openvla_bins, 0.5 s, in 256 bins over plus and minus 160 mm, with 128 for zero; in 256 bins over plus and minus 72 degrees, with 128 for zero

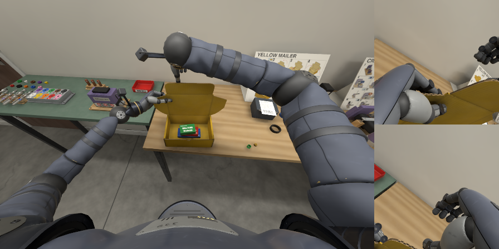R -35 -204 525, 0 37 93, 0 -93 37, 45, tips 15 18 124, 21 77 125, 4 78 125, -12 78 122, -27 81 109. L -84 -122 587, 99 4 15, 6 78 -62, 0, tips 15 -36 126, 21 -51 126, 4 -52 126, -12 -53 122, -28 -54 110. Base. Head 0 52. Camera 1445, 0 -61 -79

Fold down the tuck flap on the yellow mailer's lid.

128 182 142 137 128 128 129 128 127 128 128 128 128 128 128 128 128 128 128 128 128 128 128 128 128 128 128 128 0 131 110 117 127 137 123 129 133 125 128 130 127 128 128 128 128 128 128 128 128
